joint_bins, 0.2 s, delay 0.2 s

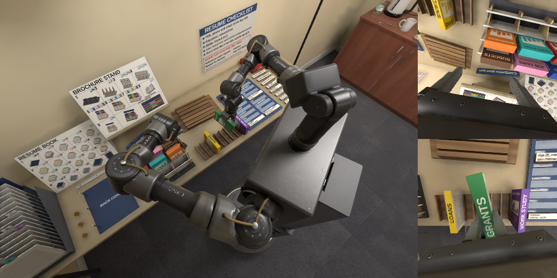R joints 85 40 -117 123 -67 -30 -1, 420 -280 188, 18 -4 -98, -16 -99 1, 24. L joints 97 14 -108 101 -57 -17 151, 577 38 313, 37 -23 -90, 40 91 -7, 106. Torso joints 921. Base. Camera 120 348 1184, 28 -40 -87, -85 -53 -3

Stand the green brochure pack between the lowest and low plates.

123 141 143 131 165 101 48 0 130 124 137 100 143 168 103 254 128 128 128 128
